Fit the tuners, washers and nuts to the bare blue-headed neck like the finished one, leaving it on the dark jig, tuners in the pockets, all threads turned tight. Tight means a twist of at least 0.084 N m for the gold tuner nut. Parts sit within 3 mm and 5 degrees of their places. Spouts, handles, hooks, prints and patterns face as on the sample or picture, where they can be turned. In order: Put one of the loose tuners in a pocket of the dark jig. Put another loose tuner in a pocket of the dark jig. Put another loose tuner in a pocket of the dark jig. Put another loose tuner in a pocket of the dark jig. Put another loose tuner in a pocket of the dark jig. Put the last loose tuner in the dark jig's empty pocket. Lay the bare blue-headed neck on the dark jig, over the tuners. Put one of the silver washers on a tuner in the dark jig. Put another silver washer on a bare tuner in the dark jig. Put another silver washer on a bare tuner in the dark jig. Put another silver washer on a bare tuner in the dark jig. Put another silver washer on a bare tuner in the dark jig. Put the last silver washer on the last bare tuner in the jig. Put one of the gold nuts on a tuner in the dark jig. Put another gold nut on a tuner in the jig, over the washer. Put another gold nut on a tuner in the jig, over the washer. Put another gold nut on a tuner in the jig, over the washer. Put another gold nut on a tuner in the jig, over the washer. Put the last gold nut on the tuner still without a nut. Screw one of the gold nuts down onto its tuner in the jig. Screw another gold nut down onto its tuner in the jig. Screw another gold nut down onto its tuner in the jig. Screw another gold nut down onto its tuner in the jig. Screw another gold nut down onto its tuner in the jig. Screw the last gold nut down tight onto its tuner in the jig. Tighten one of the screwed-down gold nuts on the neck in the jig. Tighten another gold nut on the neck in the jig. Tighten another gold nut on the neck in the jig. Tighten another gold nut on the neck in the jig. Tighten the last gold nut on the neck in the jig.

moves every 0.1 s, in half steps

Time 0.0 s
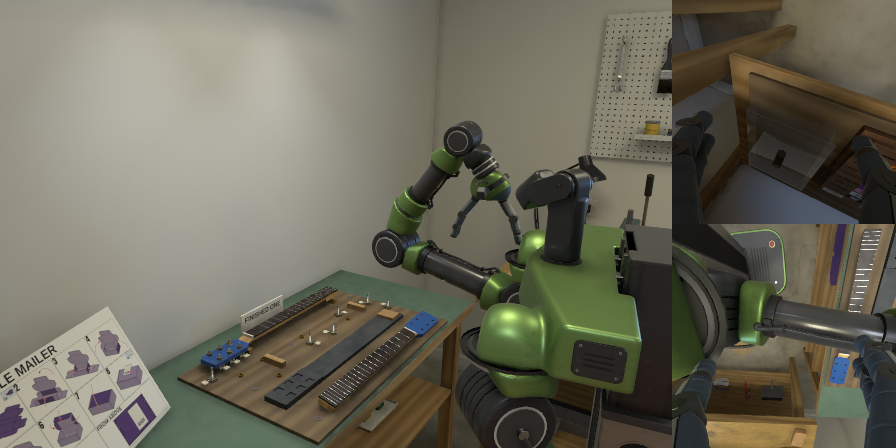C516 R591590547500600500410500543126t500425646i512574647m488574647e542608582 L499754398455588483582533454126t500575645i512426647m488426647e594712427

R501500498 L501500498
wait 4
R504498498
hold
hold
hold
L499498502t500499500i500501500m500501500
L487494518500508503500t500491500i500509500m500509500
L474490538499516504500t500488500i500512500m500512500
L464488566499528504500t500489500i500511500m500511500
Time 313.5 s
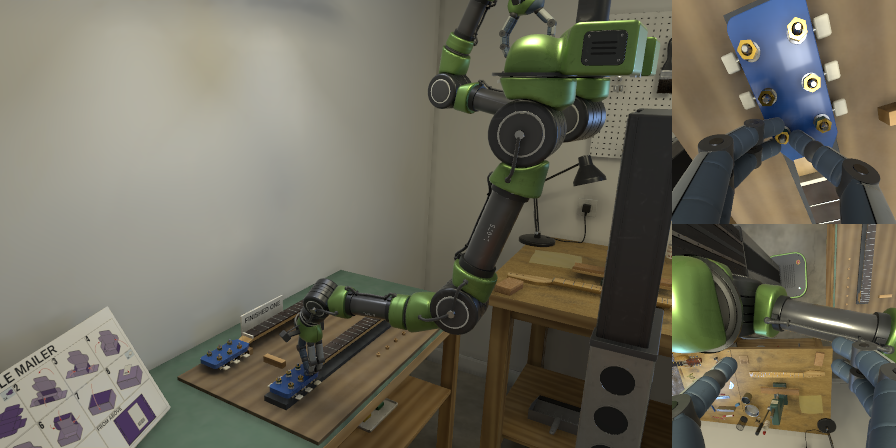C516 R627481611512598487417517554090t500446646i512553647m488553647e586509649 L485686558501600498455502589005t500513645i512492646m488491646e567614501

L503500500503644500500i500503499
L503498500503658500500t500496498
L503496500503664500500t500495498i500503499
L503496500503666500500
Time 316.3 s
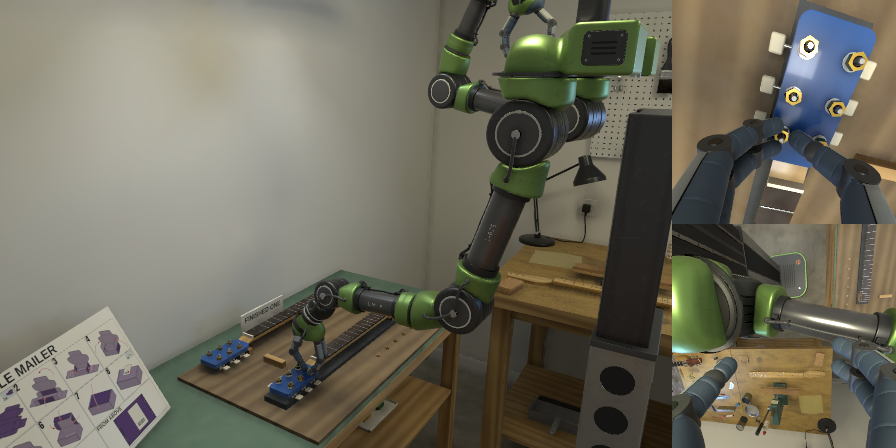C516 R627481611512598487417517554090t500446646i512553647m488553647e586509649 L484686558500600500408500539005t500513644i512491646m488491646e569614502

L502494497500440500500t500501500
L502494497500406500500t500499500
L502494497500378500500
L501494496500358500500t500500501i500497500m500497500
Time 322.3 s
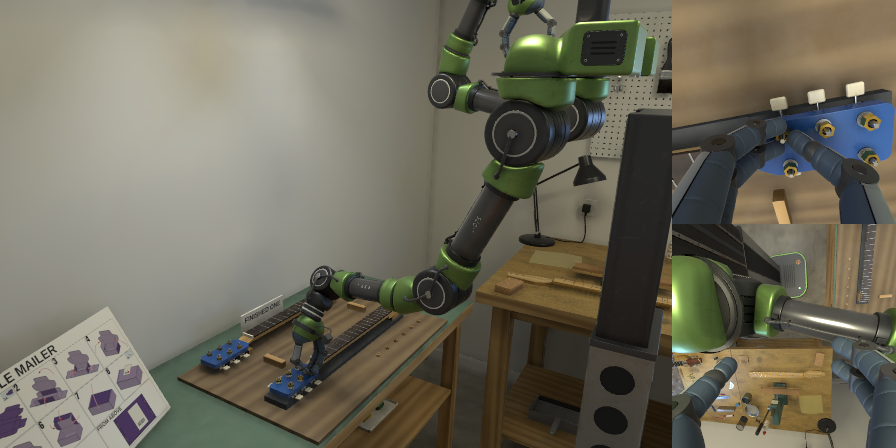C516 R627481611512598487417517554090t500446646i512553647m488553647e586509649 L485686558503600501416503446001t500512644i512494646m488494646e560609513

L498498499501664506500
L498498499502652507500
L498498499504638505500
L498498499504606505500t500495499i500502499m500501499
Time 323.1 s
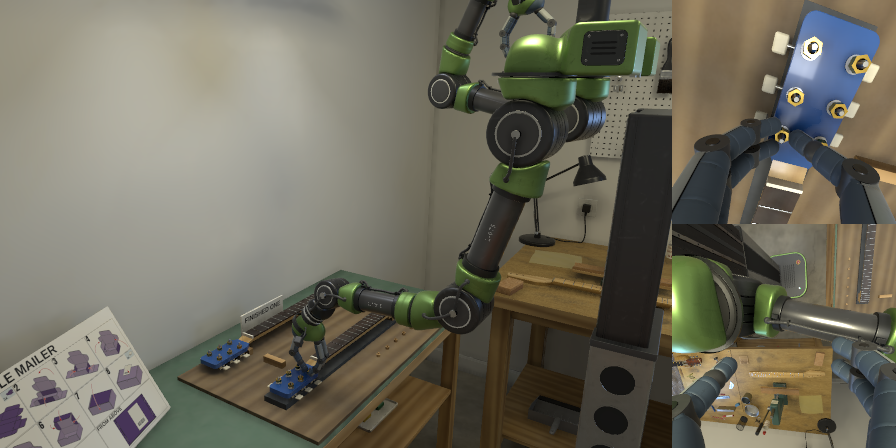C516 R627481611512598487417517554090t500446646i512553647m488553647e586509649 L484686558501600500406501535009t500514645i512488647m488488646e569614502

L500492497500412500500i500496500
L501492498500384500500i500499500m500499500
L500494497499362502500
L500494497498348503500
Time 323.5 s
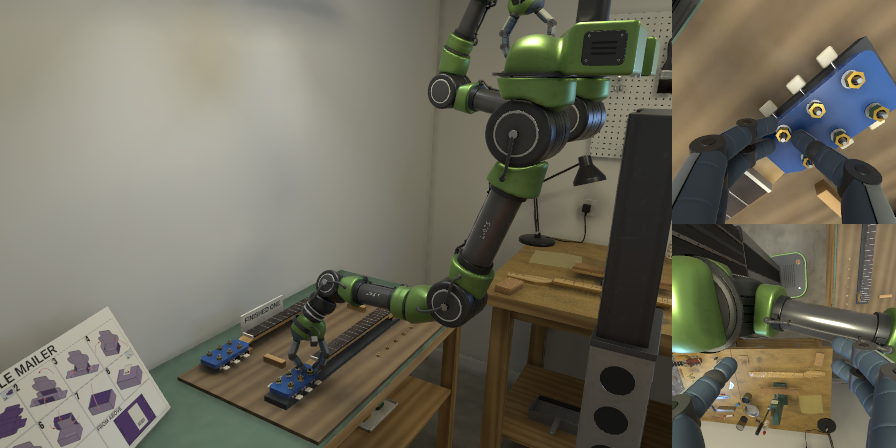C516 R627481611512598487417517554090t500446646i512553647m488553647e586509649 L485685558502600500403502475013t500515646i512485647m488485646e567613506

L500496497498338503500
L500496497498334503500
L500496497499334502500
L502496497497334500500
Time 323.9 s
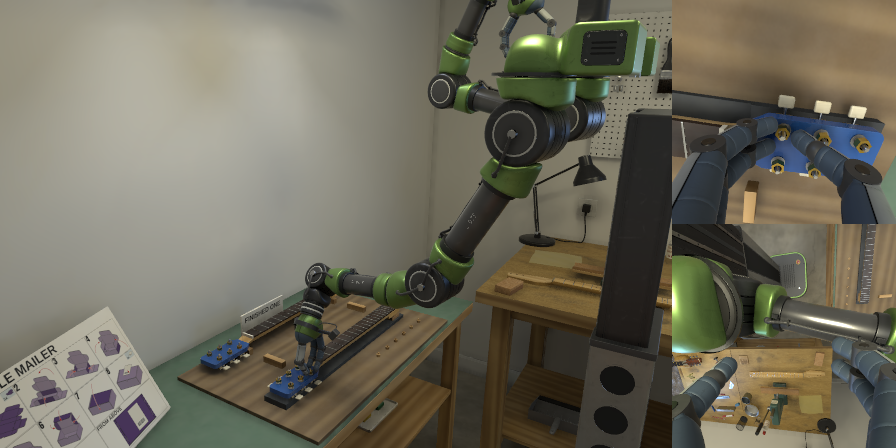C516 R627481611512598487417517554090t500446646i512553647m488553647e586509649 L485685558500600501449501414013t500515646i512486647m488485646e556607517

L504496495498334499500
L504496495498334499500
L504496495498334499500
L505496496500334497500
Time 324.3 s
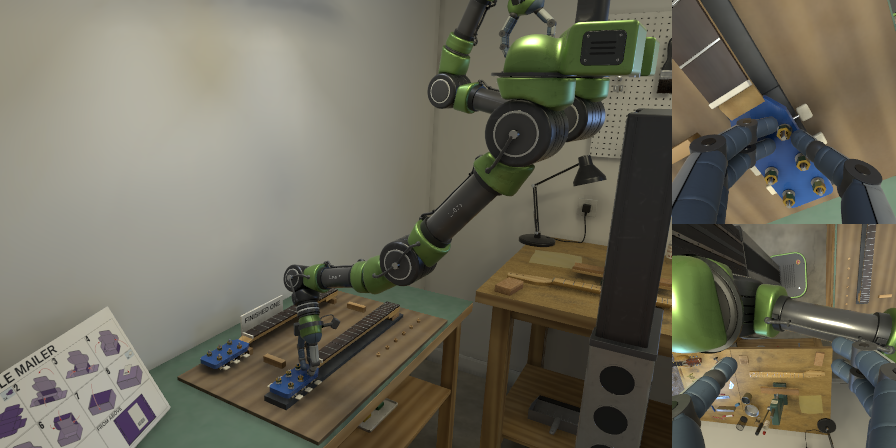C516 R627481611512598487417517554090t500446646i512553647m488553647e586509649 L485685558499600501545502411013t500515646i512486647m488485646e543597524

L505494496500334497500
L505496496500334497500
L504496498500334497500
L503496500501334498500
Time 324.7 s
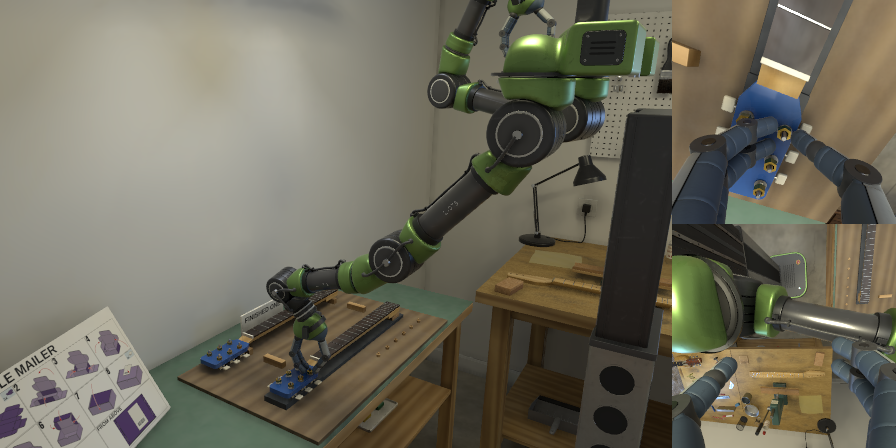C516 R627481611512598487417517554090t500446646i512553647m488553647e586509649 L485685558499600500598501480013t500515646i512486647m488485646e536594521

L503496500501334498500
L503496500501334498500
L503498500503334500500
L503498500503334500500
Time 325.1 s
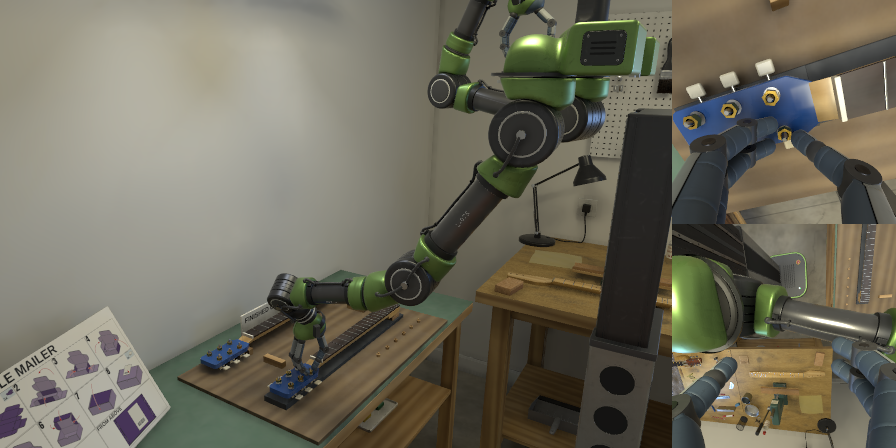C516 R627481611512598487417517554090t500446646i512553647m488553647e586509649 L485685558499600498577502564013t500515646i512486647m488485646e544603511

L503498500503334500500
L503498500503334500500
L501500498502334501500
L500502500503336502500t500495500i500505500m500505500
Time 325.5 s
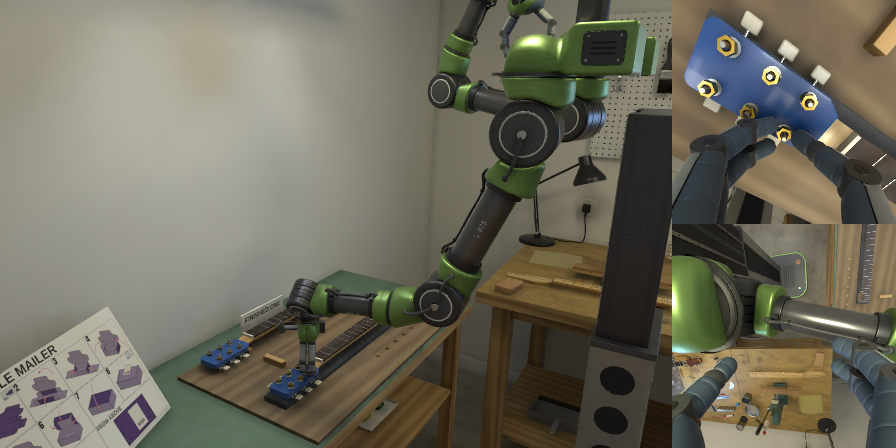C516 R627481611512598487417517554090t500446646i512553647m488553647e586509649 L485685558501600498498502600013t500515646i512486647m488485646e558611503

L500502500502348504500
L499502502502362504500t500495500i500505500m500505500
L497502500504388505500t500501500i500505500m500505500
L497502500502428504500i500505500m500505500
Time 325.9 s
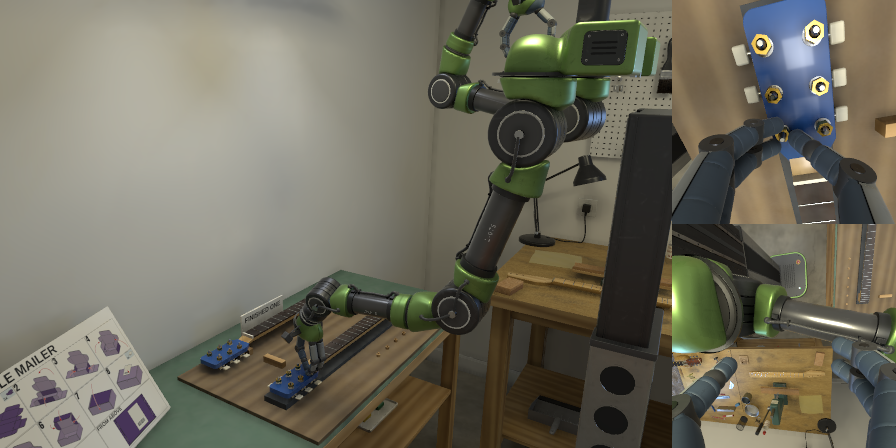C516 R627481611512598487417517554090t500446646i512553647m488553647e586509649 L484686559501600499432501573005t500513646i512491647m488491647e568614501

L498502499502464504500i500501500m500502500
Lt500494498i500502499m500502499
Lt500490497i500504498m500504498
hold
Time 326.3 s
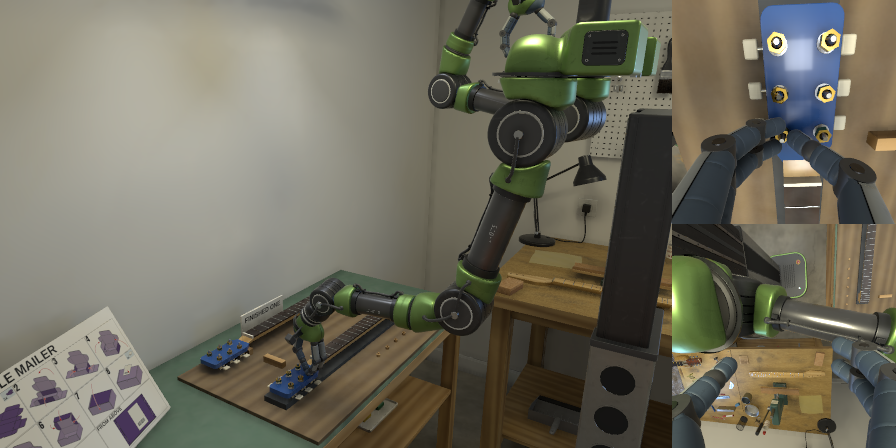C516 R627481611512598487417517554090t500446646i512553647m488553647e586509649 L484686559500600500425500566001t500510645i512493646m488491647e569614501

Lt500494498
L501502498500510500500
L504502498498528499500i500502499
L504504498498556499500
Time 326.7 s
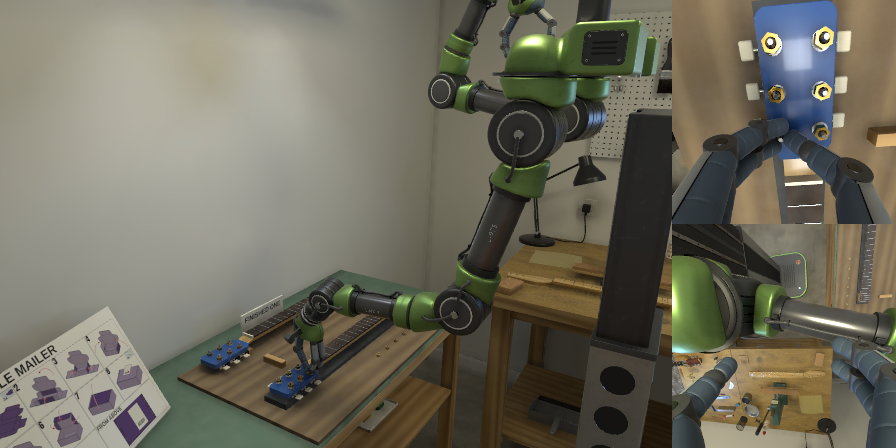C516 R627481611512598487417517554090t500446646i512553647m488553647e586509649 L484686559500600500428500569000t500508644i512496645m488491647e569614501

L505504496498590499500
L505504496498618499500
L505504496500640500500t500496499i500501500m500503499
L504504498501654498500
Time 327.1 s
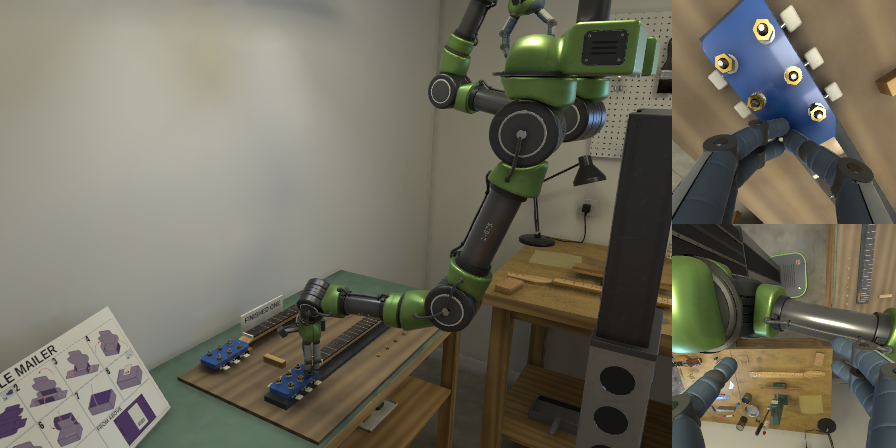C516 R627481611512598487417517554090t500446646i512553647m488553647e586509649 L485685559500600498483502599000t500508644i512496645m488494646e564613502

L504504498503664500500
L502504497504668498500
L504504495502670497500
L504504495502668497500
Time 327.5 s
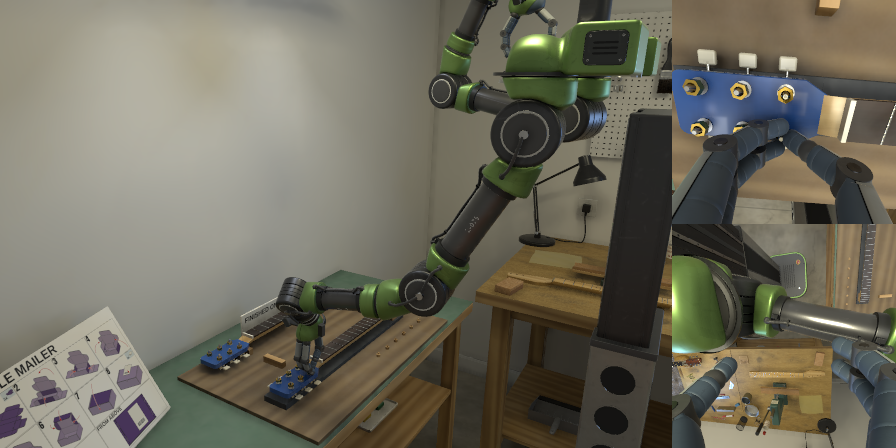C516 R627481611512598487417517554090t500446646i512553647m488553647e586509649 L485686559498600499566502575000t500508644i512496645m488494646e550607507

L502504494501668496500
L501504496501668496500
L501504496500668497500
L502504494500668497500
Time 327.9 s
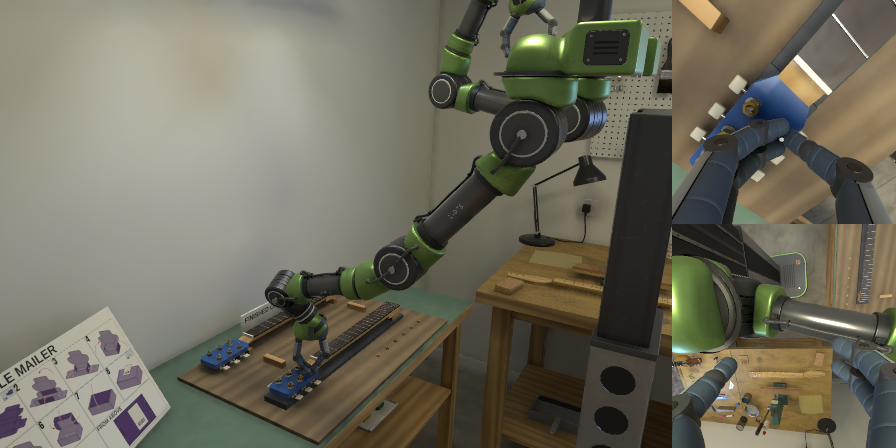C516 R627481611512598487417517554090t500446646i512553647m488553647e586509649 L485686558498600500600502496000t500508644i512496645m488495646e538597517

L502504494498668496500
L502504494497668498500
L501504496497668498500
L501504496498668499500
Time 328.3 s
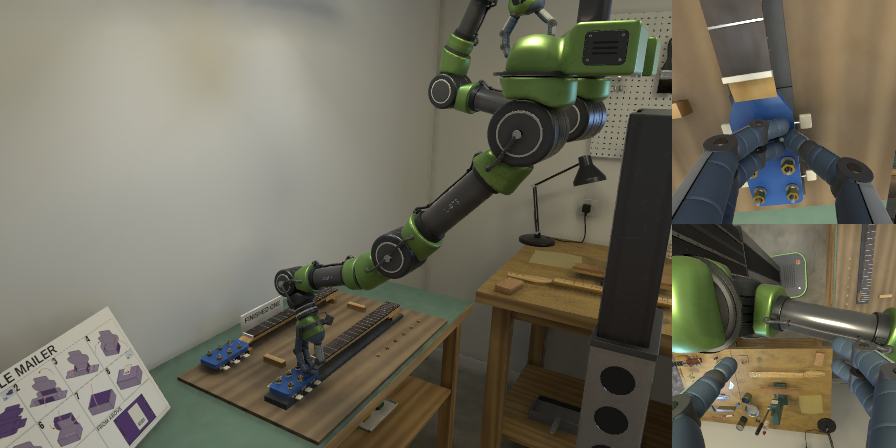C516 R627481611512598487417517554090t500446646i512553647m488553647e586510649 L485686558499600501559502419000t500508644i512496645m488495646e537593524

L500504497498668499500
L500504497497670500500
L500504497497670500500
L500504497497670500500
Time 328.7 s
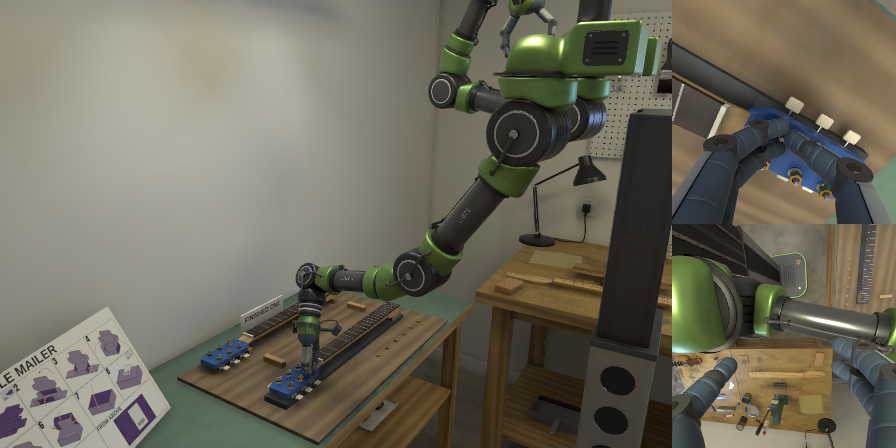C516 R627481611512598487417517554090t500446646i512553647m488553647e586509649 L484686558500600502473502404000t500508644i512496645m488495646e550602521

L500504500497668500500
L500504500499668502500
L501504498499668502500
L503504500500666503500
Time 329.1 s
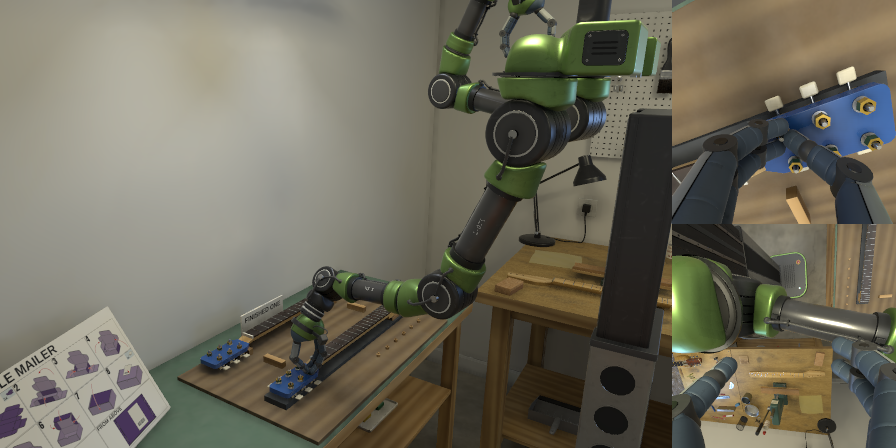C516 R627481611512598487417517554090t500446646i512553647m488553647e586509649 L484686558502600501413502451000t500508644i512495645m488495646e562611511

L503504500499654504500
L503504500501642506500
L501502498502616504500
Lt500500499i500498500m500498500
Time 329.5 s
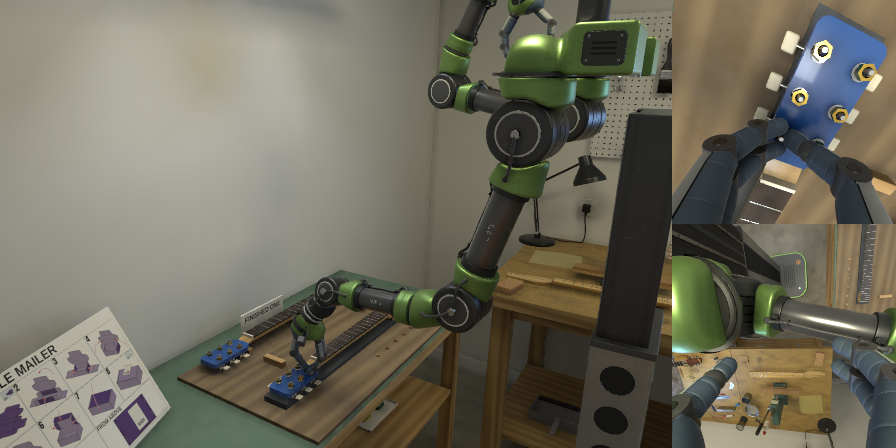C516 R627481611512598487417517554090t500446646i512553647m488553647e586509649 L484686559501600500406501533000t500508644i512495646m488495646e569614503

L500500497500520503500t500506501i500493501m500492501
L502490497500462500500t500508501i500491501m500490501
L502478494500416500500t500508501i500491501m500490501
L501464496500386500500t500504501m500494501
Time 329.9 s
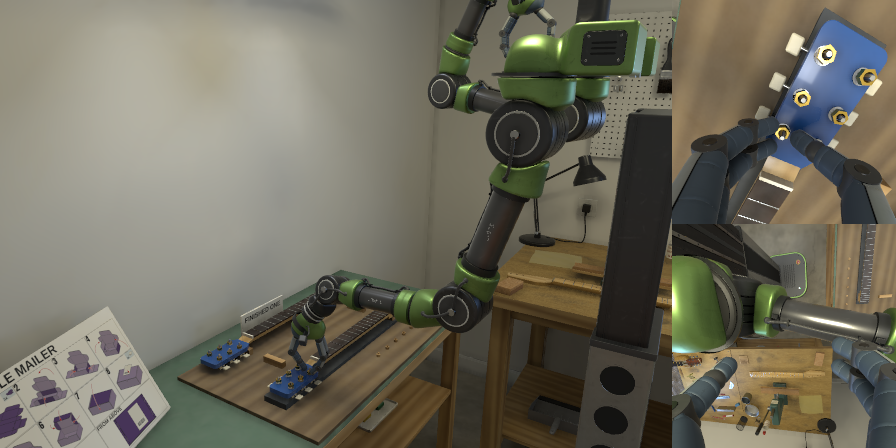C516 R627481611512598487417517554090t500446646i512553647m488553647e586509649 L484684558501600500401501515012t500515645i512486646m488486646e569614503

L497460490499370502500i500498500m500498500
L490468483499364502500
L484482474499360502500
L479492467499360502500
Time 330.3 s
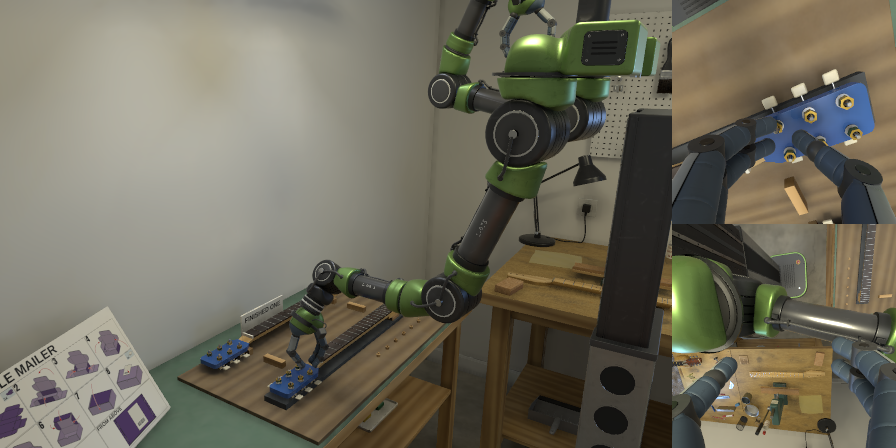C516 R627481611512598487417517554090t500446646i512553647m488553647e586509649 L483680556501600501416501445014t500516646i512485646m488485646e564612509

L477496463499360502500
L478500462497362500500
L482502464497370500500
L487502473497408500500
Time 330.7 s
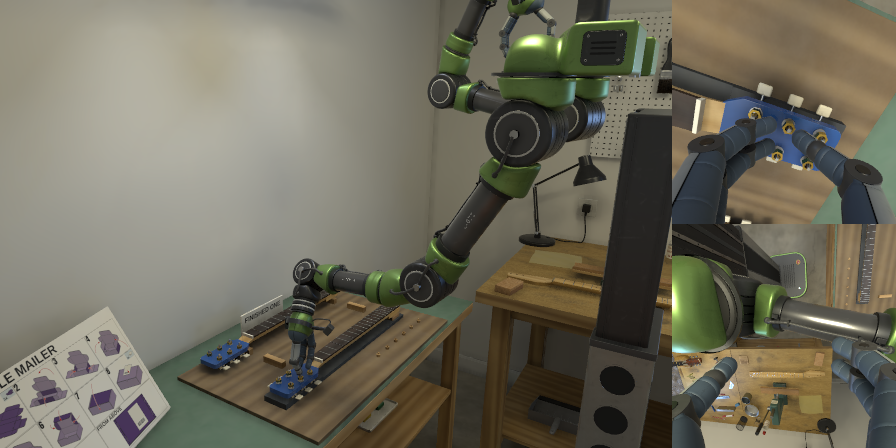C516 R627481611512598487417517554090t500446646i512553647m488553647e586509649 L480680550500600501474501403014t500516646i512485646m488485646e553606515

L495500484497448500500
L499498492
L501498496500494500500
L502498497
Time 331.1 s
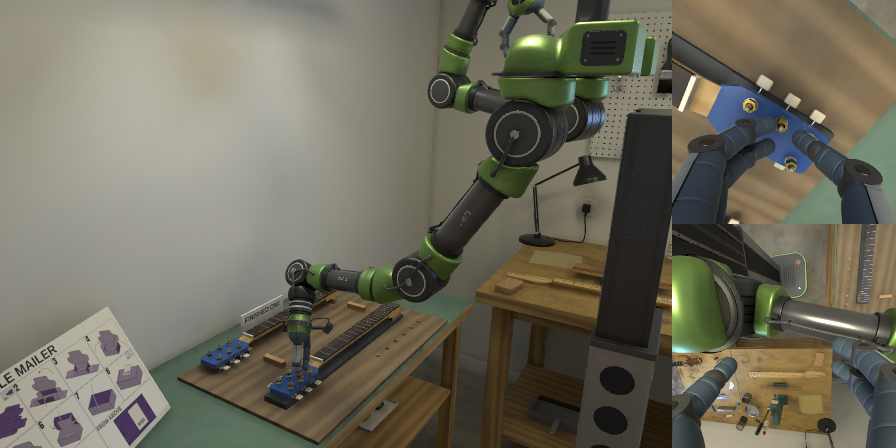C516 R627481611512598487417517554090t500446646i512553647m488553647e586509649 L479680549500600500489500401014t500516646i512485646m488485646e549604517

hold
hold
L502510501500476500500t500498499
L502522501500450500500t500499499i500501500m500501500
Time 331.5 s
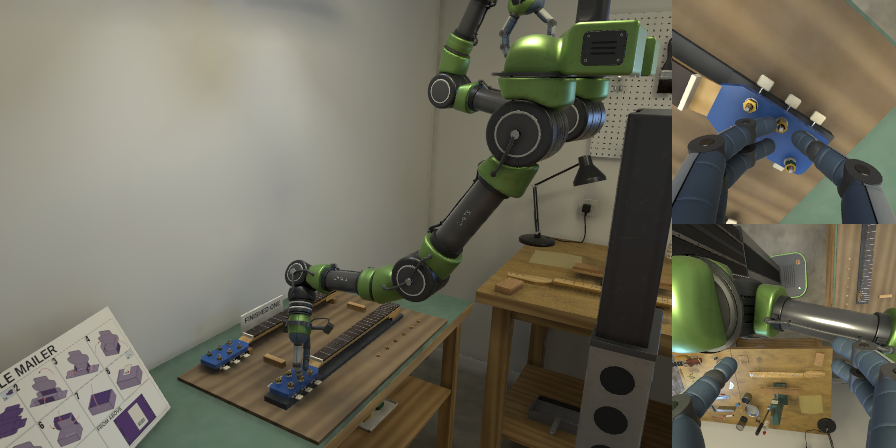C516 R627481611512598487417517554090t500446646i512553647m488553647e586509649 L479681549500600500494500400013t500515645i512485646m488485646e549603517

L502526501500416500500t500499500
L503524500500390500500
L503514500500368500500
L504506498500352500500
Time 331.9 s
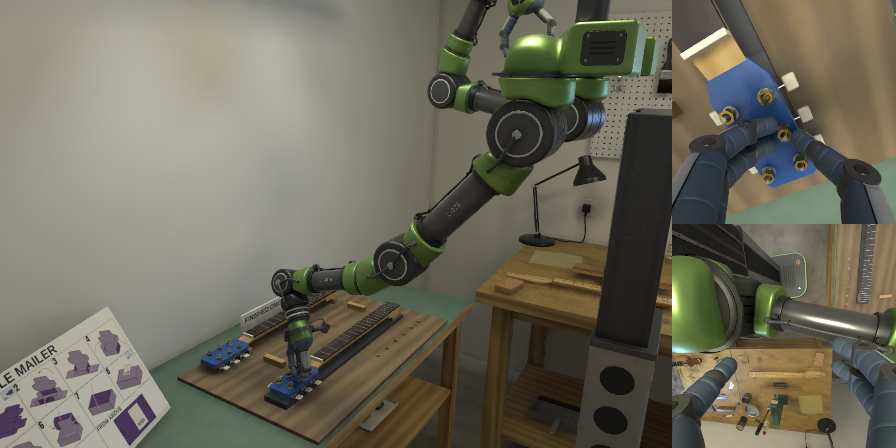C516 R627481611512598487417517554090t500446646i512553647m488553647e586509649 L479685550499600500550501414012t500515646i512485646m488486646e539596521

L504502498500344500500
L504500498501340498500i500504500m500503500
L504502498501338498500i500505500m500504500
L504502498501344498500i500505500m500504500
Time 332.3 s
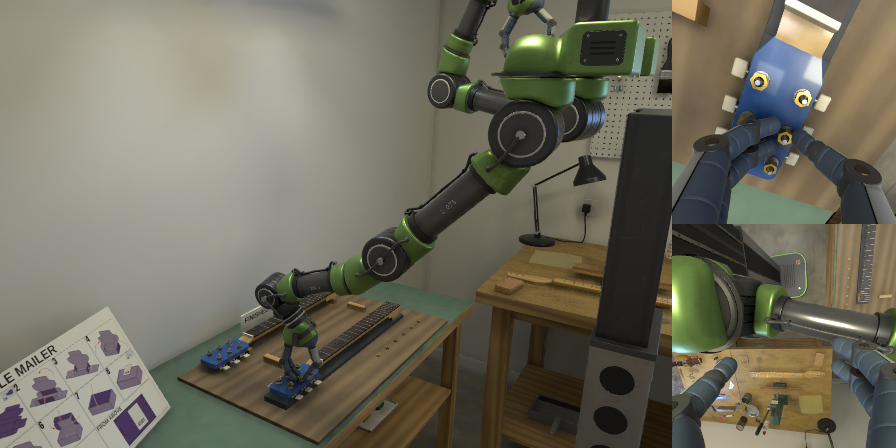C516 R627481611512598487417517554090t500446646i512553647m488553647e586509649 L479686550499600500598501482010t500516646i512489647m488488646e532592518

L506502499501386498500i500505500m500504500
L506500499501434498500i500505500m500504500
L506498499501472498500i500505500m500504500
Lt500497499i500501499m500501499
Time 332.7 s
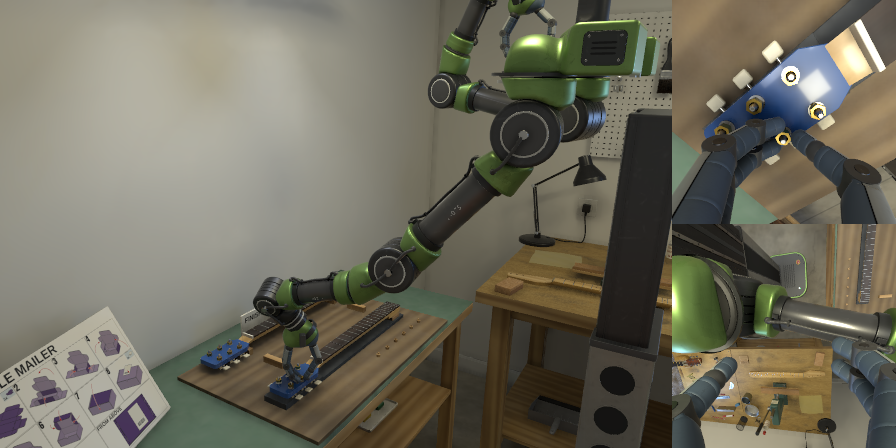C516 R627481610512598487417517554090t500446646i512553647m488553647e586509649 L479686550500600500598501522007t500515646i512493647m488491647e535596513

Lt500494498i500503498m500504498
Lt500493497i500504497
L504498498500504500500i500505498m500506498
L502498497500522500500
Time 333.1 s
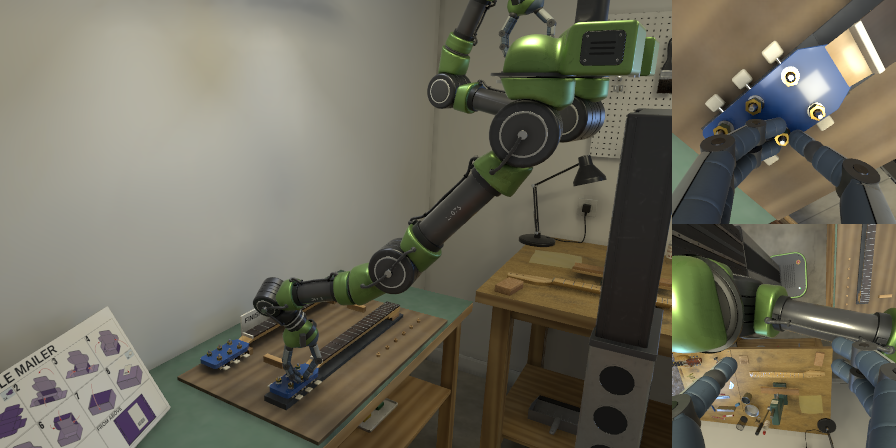C516 R627481611512598487417517554090t500446646i512553647m488553647e586509649 L480686550500600500598500521004t500513645i512493646m488490647e535597513

L502498497500546500500
L501498496500586500500
L501498496500620500500i500503499
L501498496500646500500
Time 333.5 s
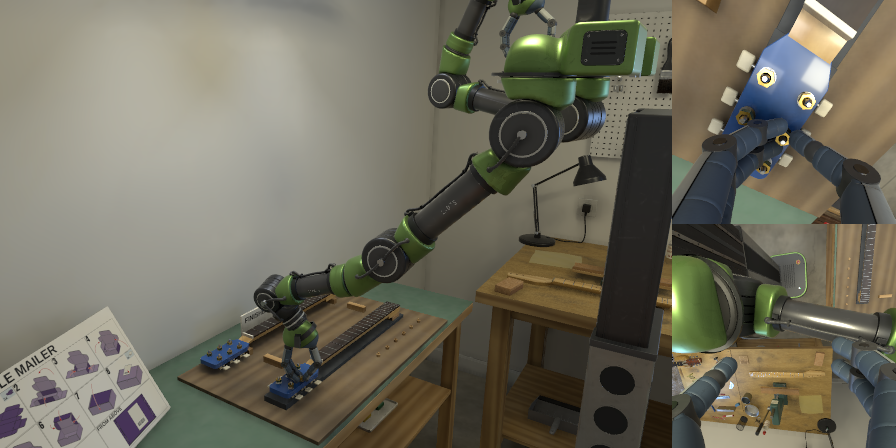C516 R627481611512598487417517554090t500446646i512553647m488553647e586509649 L479686550499600500597501476002t500513644i512495646m488493646e532592517

L501498496500658500500
L501498496500664500500
L501496496497664500500m500501499
L501496496497664500500
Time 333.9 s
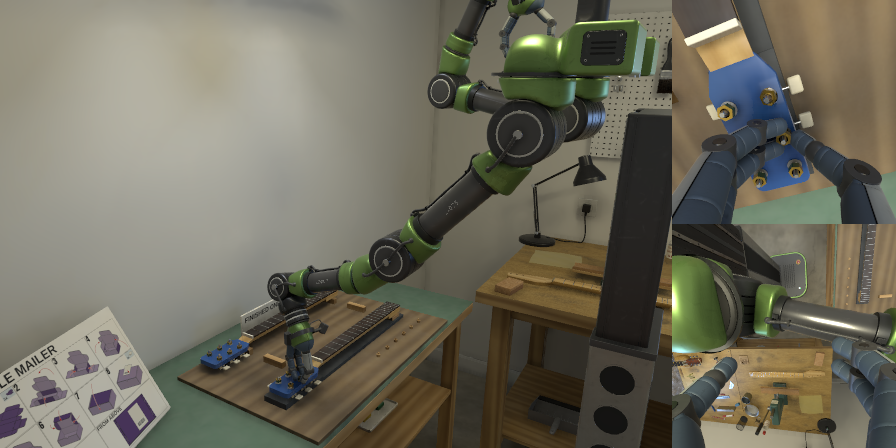C516 R627481611512598487417517554090t500446646i512553647m488553647e586509649 L479687550500600501544501410004t500515645i512494646m488493645e536594521

L498496496498664503500
L496496499499666502500
L493498500499666504500
L487498501499668504500
